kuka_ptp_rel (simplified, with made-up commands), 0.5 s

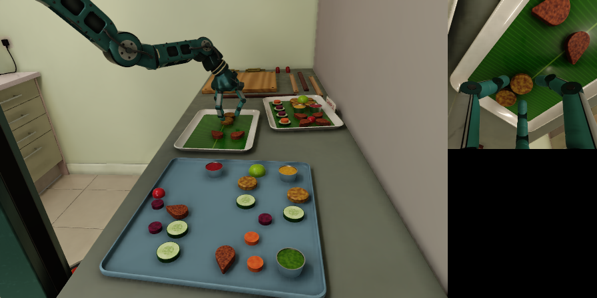R joints -19 33 56 -25 -56 -139, 600 140 44, 0 0 -100, -97 25 0, 53, tips 0 -35 152, 30 17 152, -30 17 153. Torso joints 746. Base. Camera 287 -838 427, 25 85 -46, 95 -32 -6

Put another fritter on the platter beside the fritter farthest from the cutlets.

PTP_REL {A1 12.28, A2 -8.89, A3 19.07, A4 3.47, A5 -8.56, A6 -7.16}
GRIP(56.0)
SET_thumb({thumb_x 0.0, thumb_y -1.0, thumb_z 0.0})
SET_index({index_x 1.0, index_y 0.6, index_z 0.0})
SET_middle({middle_x -1.0, middle_y 0.6, middle_z 0.1})
